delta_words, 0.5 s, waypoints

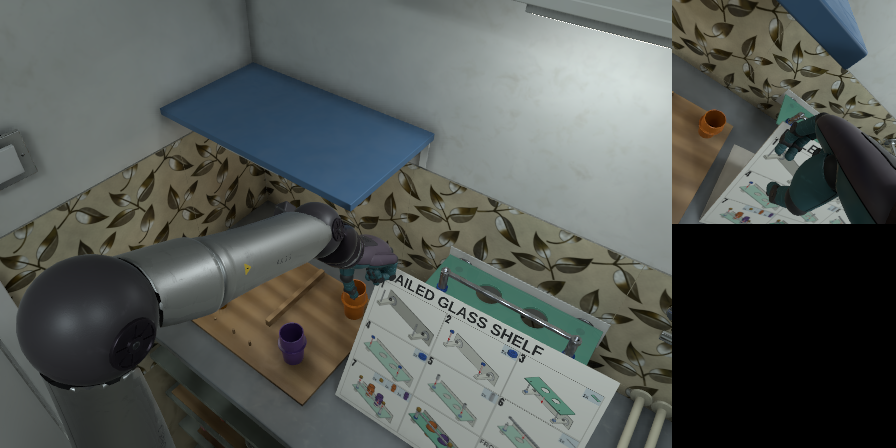R 52 695 599, 4 100 -4, 70 0 71, 34, tips 15 22 124, 24 71 125, 6 71 125, -10 40 66, -21 39 60. Base. Camera 1834, 0 68 74, 100 0 0

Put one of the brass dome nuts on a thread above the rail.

R left 176 down 95 away 66 tipaway 1 ccw 13 tipleft 2t500500500i500500500m500500500l499500500 B500500500
